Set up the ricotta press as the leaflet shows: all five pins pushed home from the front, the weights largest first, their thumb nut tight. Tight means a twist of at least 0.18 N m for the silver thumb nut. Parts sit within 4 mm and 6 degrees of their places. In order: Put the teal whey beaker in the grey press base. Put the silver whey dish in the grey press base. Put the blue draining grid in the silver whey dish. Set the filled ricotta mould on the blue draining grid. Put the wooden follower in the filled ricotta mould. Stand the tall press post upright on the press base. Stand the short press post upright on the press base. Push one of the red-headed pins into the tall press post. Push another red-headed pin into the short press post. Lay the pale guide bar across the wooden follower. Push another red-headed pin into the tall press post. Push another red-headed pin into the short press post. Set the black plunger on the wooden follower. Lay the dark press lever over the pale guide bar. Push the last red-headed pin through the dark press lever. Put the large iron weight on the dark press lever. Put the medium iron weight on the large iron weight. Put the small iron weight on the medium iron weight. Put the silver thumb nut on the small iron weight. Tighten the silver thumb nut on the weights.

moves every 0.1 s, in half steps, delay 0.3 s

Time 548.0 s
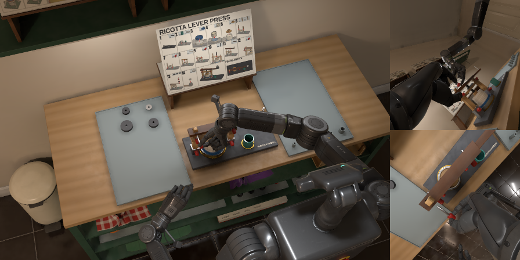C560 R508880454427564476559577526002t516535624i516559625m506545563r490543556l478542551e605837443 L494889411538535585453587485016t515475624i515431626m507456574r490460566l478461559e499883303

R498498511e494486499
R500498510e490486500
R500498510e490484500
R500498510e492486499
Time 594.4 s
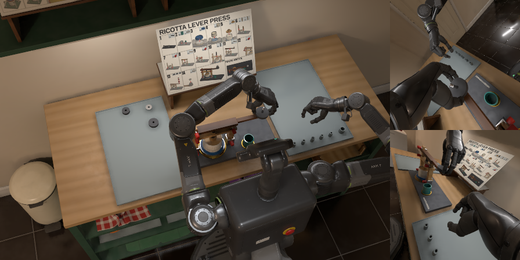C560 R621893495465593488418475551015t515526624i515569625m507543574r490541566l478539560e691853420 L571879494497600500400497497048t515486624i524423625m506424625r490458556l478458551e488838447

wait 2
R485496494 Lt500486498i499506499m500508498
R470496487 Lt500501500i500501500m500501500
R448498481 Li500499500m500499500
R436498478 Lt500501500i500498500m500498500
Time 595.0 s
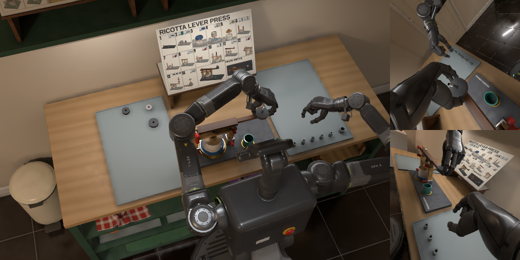C560 R621893495465593488418475551015t515526624i515569625m507543574r490541566l478539560e691853420 L571880494497600500400497497048t515486624i524423625m506424625r490458556l478458551e488838447

R440496480 Lt500501500i500497500m500498500
R456496485 Lt500502500i500497500m500497500
R478498491 L499490498t500506500i500492500m500492500r500500503l501502502
L499478498t500504500i500494500r500501504l500501502
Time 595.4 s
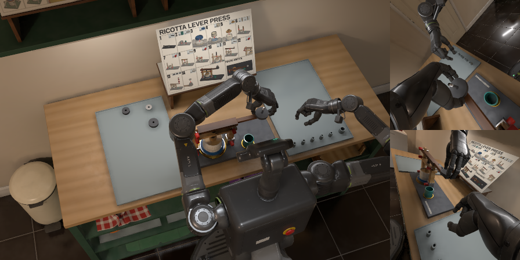C560 R613893492465593488418475551015t515526624i515569625m507543574r490541566l478539560e691852421 L571880494497600500400497497052t515489624i524421625m506422626r490458556l478458551e488838447

L496456498r500502507l500501504
L492440499500498500500l500501503e508468494
R498496497 L479432506502496499500r500500504l501502504e501464492
L461434511502494499500r500500502l501501503e494466492
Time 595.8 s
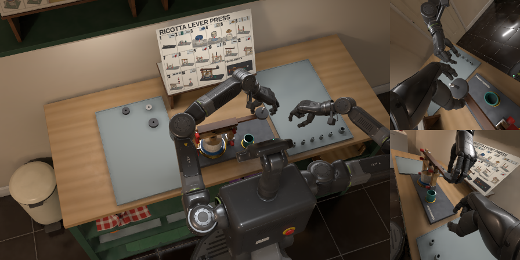C560 R607893490465593488418475551015t515526624i515569625m507543574r490541566l478539560e690852423 L571879494497600500400497497062t515493624i524415625m506416626r490458558l478459552e488838447

L437452522500492500500r500500502l501501504e477480489
L417470529500488500500r500500502l500500502e464490489
L402496536500486500500l500500502e453504487
L396510538500484500500
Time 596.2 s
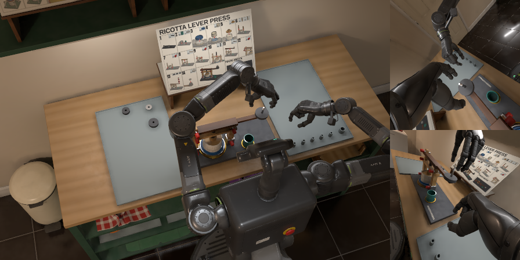C560 R607893490464593488418475551015t515526624i515569625m507543574r490541566l478539560e691852423 L567866495497600500400498494065t515494624i524414625m506414626r490459564l479461557e488831445

L391522538500484500500
L391526538500484500500
L392526536502484499500
L394528532502484499500e456518485
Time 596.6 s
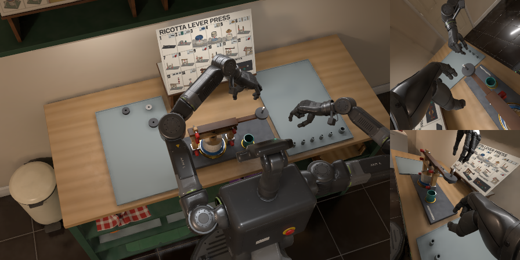C560 R607893490465593488418475551015t515526624i515569625m507543574r490541566l478539560e691852423 L549863502498600500401498485065t515494624i524414625m506414626r490459566l479461560e478831442

L391532528500484500500e458516481
L391536524500482500500e458520481
L393540517500482500500e457524479
L392544513502482499500e456528481
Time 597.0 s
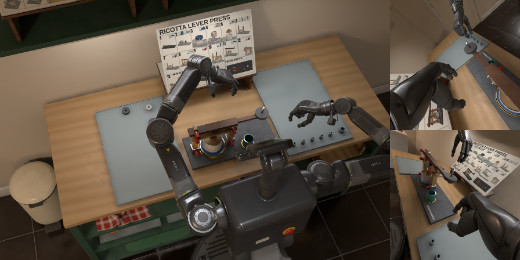C560 R607893490465593488418475551015t515526624i515569625m507543574r490541566l478539560e690852423 L527869510499600500403499474065t515494624i524414625m506414626r490459566l479461560e468836439

L394548509500484500500e459526475
L395550503500484500500
L398554496500482500500
L398558491502482499500
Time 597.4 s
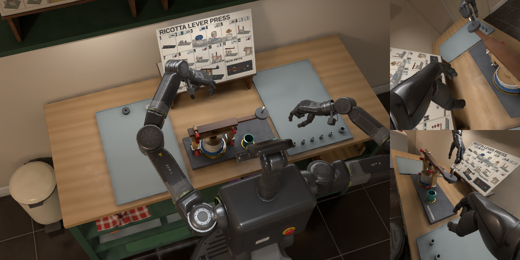C560 R607893490465593488418475551015t515526624i515569625m507543574r490541566l478539560e691852423 L505877514499600500407499462065t515494624i524414625m506414626r490459566l479461560e459841435

L400560487502482499500
L401562484500484500500
L402564483500482500500e465528466
L408562484500484500500e472526469
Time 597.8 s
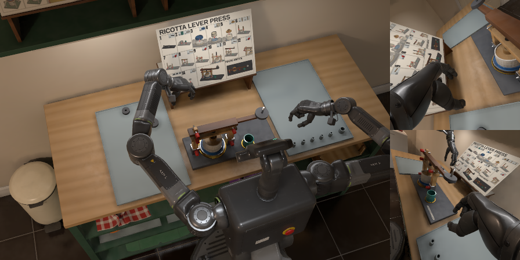C560 R607893490464593488418475551015t515526624i515569625m507543574r490541566l478539560e691852423 L485889514500600500413500451065t515494624i524414625m506414626r490459566l479461560e451848429

L414562484502484499500e477528472
L426564485502488499500
L447562489501490502500
L470558493
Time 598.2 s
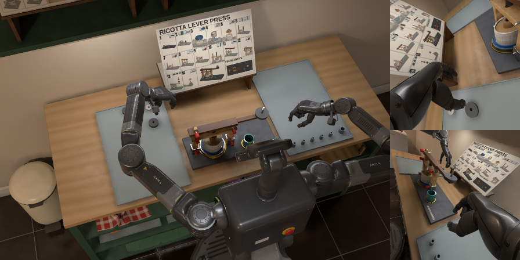C560 R607893490465593488418475551015t515526624i515569625m507543574r490541566l478539560e690852423 L467900511500600500418500442065t515494624i524414625m506414626r490459566l479461560e444854423

L488542497
L496526498500500500500
L499510498
hold
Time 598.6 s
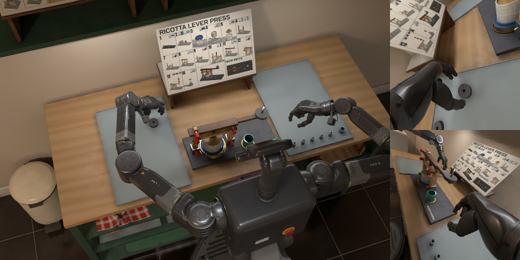C560 R607893490465593488418475551015t515526624i515569625m507543574r490541566l478539560e691852423 L454915509500600500423500436065t515494624i524414625m506414626r490459566l479461560e442861420

hold
L500506497t500497500i500502500m500502500
L500514497t500494500i499503500m500503499r500500499l500500499
L499524498t500498500i500501500m500501500r500501500
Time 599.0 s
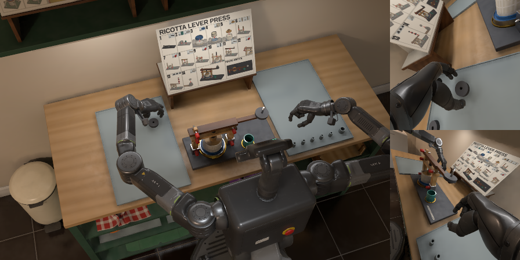C560 R607893490465593488418475551015t515526624i515569625m507543574r490541566l478539560e691852423 L453918509500600500423500436065t515494624i524414625m506414626r490459566l479461560e442863420

L499526498
L499524498l501500500
L499516498
Lr500499500
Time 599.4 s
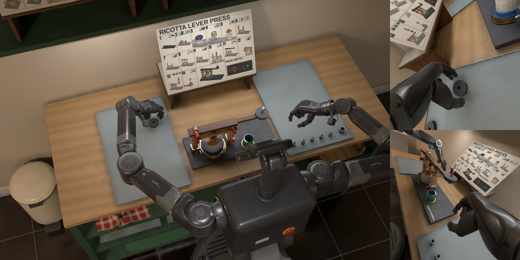C560 R607893490465593488418475551015t515526624i515569625m507543574r490541566l478539560e691852423 L453922509500600500423500436060t515490624i524416625m506415625r490460566l478461559e443864420

L500500497
hold
R499498498
Lm501500500
Lt500495500i500506500m501505500
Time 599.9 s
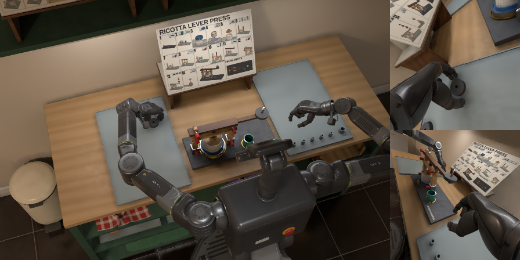C560 R607893490465593488418475551015t515526624i515569625m507543574r490541566l478539560e691852423 L453925509500600501423500436061t515491624i524415625m506415625r490460566l479461559e443866421

hold
Lt500495500i500505500m500505500
Lt500496500i500505500m500505500
Lt500496500i500505500m500505500
Lt500496500i500505500m500505500
Lt500496500i500505500m500505500
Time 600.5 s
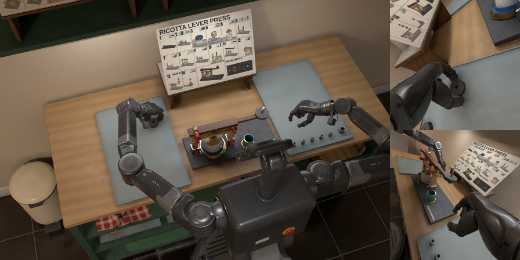C560 R607893490465593488418475551015t515526624i515569625m507543574r490541566l478539560e691852423 L454925509500600501423500436052t515487624i524421625m507419625r490460566l479461559e443866420

Lt500496500i500499500m500505500
Lt500501500m500505500
Lt500496499i499503499m500502499
Lt501486497i499508499m499506498r500500497l500500498
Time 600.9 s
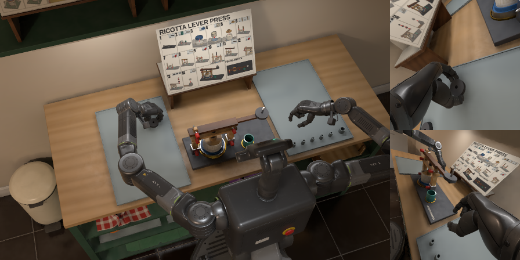C560 R607893490465593488418475551015t515526624i515569625m507543574r490541566l478539560e691852423 L454925509500600500423500436042t515482625i524426625m507425625r490460566l479461559e443866420

Lt502477495i499512498m499509497
L499494498t502476495m500510497r500500497l501500497
L500484500i499512498m500511497r500500497
L504464499r500500497l501500498
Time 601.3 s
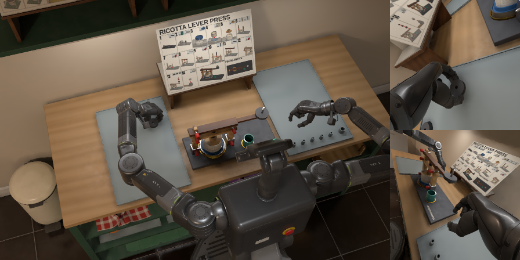C560 R607893490465593488418475551015t515526624i515569625m507543574r490541566l478539560e691852423 L453925509500600500423500436040t515482624i524427625m506427625r490460565l479461559e443866420

L510442500r500500497l500500498e492466496
L523424501500504500500r500500497l500500498e494458499
L539416506500506500500e502456509
L559414509500510500500r500499497l500499498e509458516
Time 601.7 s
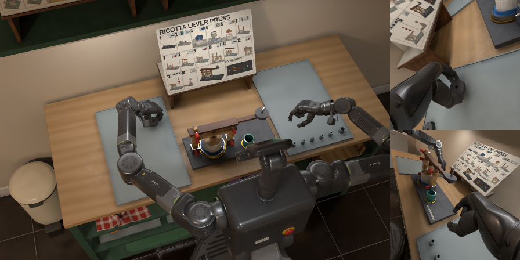C560 R607893490465593488418475551015t515526624i515569625m507543574r490541566l478539560e691852423 L454921509500600500423500436038t515480624i524427625m506427625r490460561l480461555e443865420

L570414510500512500500
L577416510500512500500
L580418510500512500500r499499499l500499499
L580418510500512500500
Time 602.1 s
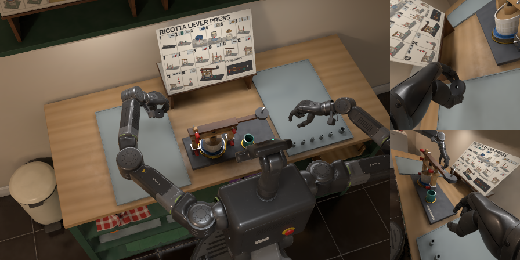C560 R607893490465593488418475551015t515526624i515569625m507543574r490541566l478539560e691852423 L463905511500600500420500440038t515480624i524427625m506427625r490459558l479460553e443856421

L583418508500512500500e535452531
L585420507500512500500r500499499l500499499
L587422503500514500500
L589428499500514500500
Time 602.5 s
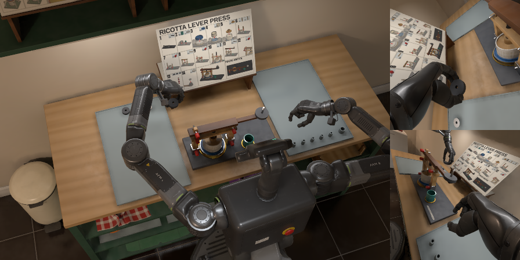C560 R607893490465593488418475551015t515526624i515569625m507543574r490541566l478539560e691852423 L479889513499600500415500447038t515480624i524427625m506427625r490458557l478459551e448849426

L592432496500514500500
L597438490500514500500
L599444486500514500500e548464524
L602450479500514500500e545464517
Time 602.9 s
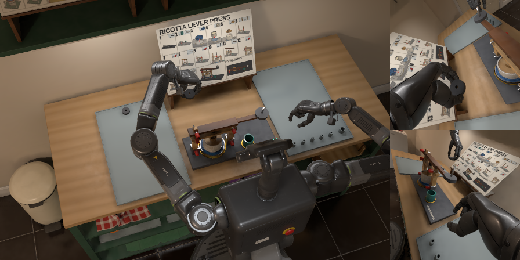C560 R607893490465593488418475551015t515526624i515569625m507543574r490541566l478539560e691852423 L497874514499600500411499455038t515480624i524427625m506427625r490458556l478458551e456841432

L604458475500514500500
L606464468500514500500
L605476464500514500500
L606478461500514500500
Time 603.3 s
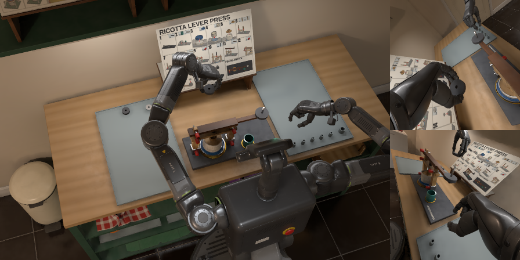C560 R607893490464593488418475551015t515526624i515569625m507543574r490541566l478539560e691852423 L518863512498600500407498464038t515480624i524427625m506427625r490458556l478458551e465834437

L606482458500514500500e547480513
L605486457500514500500e550480513
L605488457500514500500e554482512
L602492456500514500500e557486513
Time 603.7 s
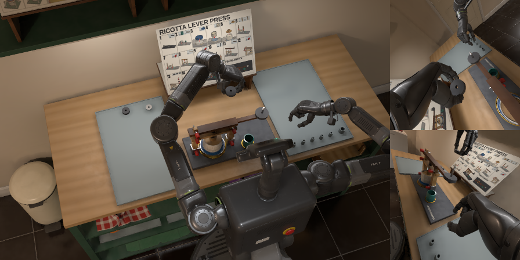C560 R607893490465593488418475551015t515526624i515569625m507543574r490541566l478539560e691852423 L540859505498600500404498473038t515480624i524427625m506427625r490458556l478458551e473830440

L593500458500512500500
L575514467500510500500
L548528477
L525534487499504498500
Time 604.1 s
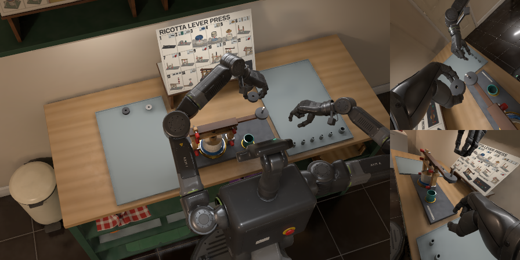C560 R607893490465593488418475551015t515526624i515569625m507543574r490541566l478539560e691852423 L561858497497600500402497483038t515480624i524427625m506427625r490458556l478458551e484827443

L507528492
L500516497
hold
hold
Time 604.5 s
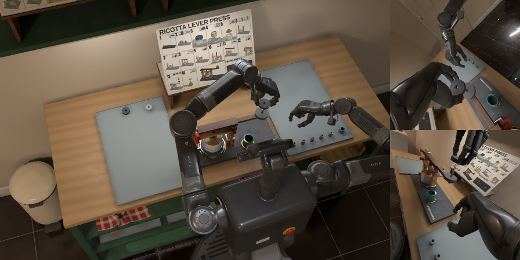C560 R607893490465593488418475551015t515526624i515569625m507543574r490541566l478539560e691852423 L571863493497600499401497487038t515480624i524427625m506427625r490458556l478458551e489828445

L498498497
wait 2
L499500498
L500504500499500498500
L500506500
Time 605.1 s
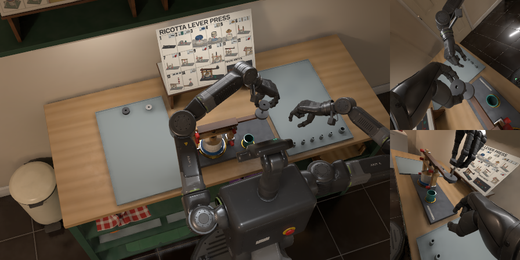C560 R607893490464593488418475551015t515526624i515569625m507543574r490541566l478539560e690852423 L570865493497600499401497487038t515480624i524427625m506427625r490458556l478458551e488830445

L499508498
L498508497
L498510497
L499508498
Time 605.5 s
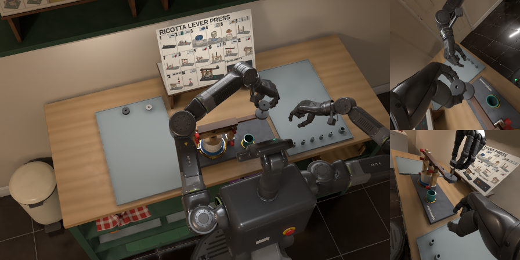C560 R607893490465593488418475551015t515526624i515569625m507543574r490541566l478539560e690852423 L571866494498600499401498487038t515480624i524427625m506427625r490458556l478458551e489831445

L499508498t501477494i498513497m500510497r500499500
L499508498500500500500
L498508497e504500502
L498508497e504500502
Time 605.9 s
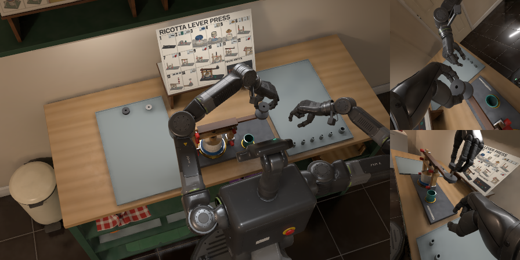C560 R607893490465593488418475551015t515526624i515569625m507543574r490541566l478539560e691852423 L571869494498600499401498487038t515480624i524427625m506427625r490458556l478458551e488832446

L498508497e504498502
L498510497
L499508498
L499506498
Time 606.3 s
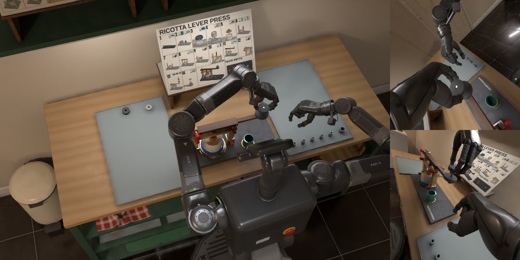C560 R607893490464593488418475551015t515526624i515569625m507543574r490541566l478539560e691852423 L571871494498600498401498487038t515480624i524427625m507427625r490457556l478458551e488833446

L499508496
L499508496
L498508497
L497508500
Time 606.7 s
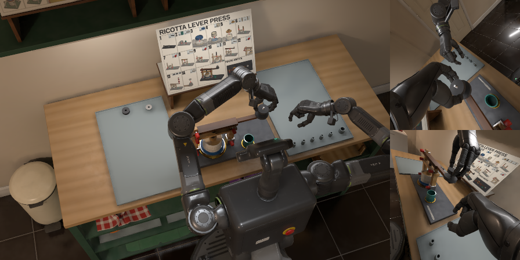C560 R607893490464593488418475551015t515526624i515569625m507543574r490541566l478539560e690852423 L570873494498600498401498487038t515480624i524427625m507427625r490457556l478458551e487834446

L499508498
L499508498
L498506497
L498502497
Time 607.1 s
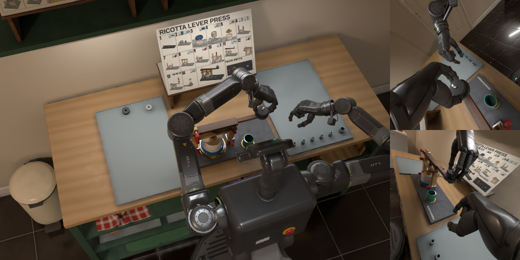C560 R607893490465593488418475551015t515526624i515569625m507543574r490541566l478539560e690852423 L570876494498600498401498487038t515480624i524427625m507427625r490457556l478458551e487835446

hold
hold
hold
Lt501489498i499507499m500505499
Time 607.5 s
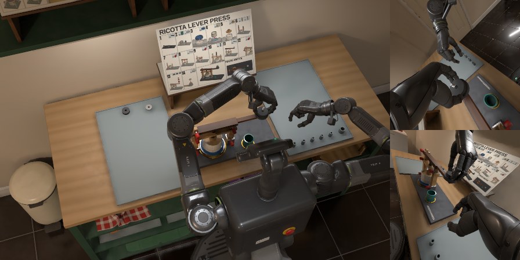C560 R607893490465593488418475551015t515526624i515569625m507543574r490541566l478539560e690852423 L570877494498600498401498487038t515480624i524427625m507427625r490457556l478458551e486836446

Lt501500500i500501500m500501500
Lt500501500i500499500m500499500
Lt500501500i500498500m500498500
Lt500501500i500498500m500498500
Lt500502500i500497500m500497500
Lt500506500i500494500m500494500r500502503l500501503
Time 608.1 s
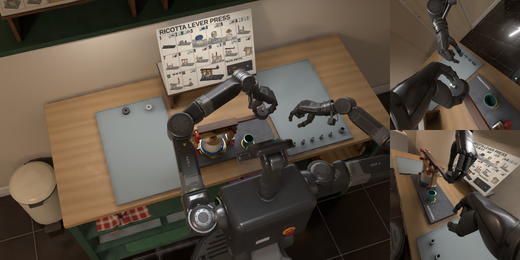C560 R607893490465593488418475551015t515526624i515569625m507543574r490541566l478539560e690852423 L570877494498600498401498487041t515482624i524426625m507426625r490457556l478458551e486836446

Lm500494500r500503504
Lt500503500i500496500r500502506l501502506
Ll500501503
Ll500500503
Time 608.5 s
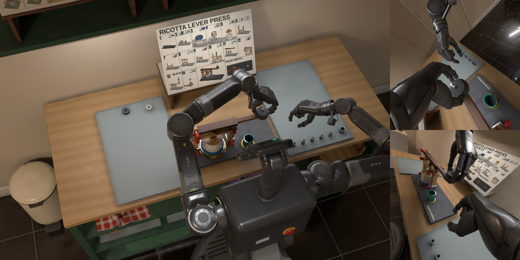C560 R607893490465593488418475551015t515526624i515569625m507543574r490541566l478539560e690852423 L570877494498600498401498487051t515486624i524421625m507421626r490458558l478459552e486836446

Lr500500502l500500502
Lr500500502
Lr500500502
L499494498r500500502l501500501
L499484498
L496466498
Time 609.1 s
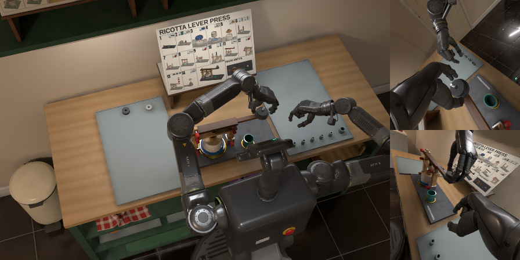C560 R607893490465593488418475551015t515526624i515569625m507543574r490541566l478539560e690852423 L570877494498600498401498487055t515488624i524418625m507418625r490460564l478460558e486836446

L494448499500498500500l500501501
L486434501500494500500
L472430503500490500500e495460486
L449434508500482500500e474458479
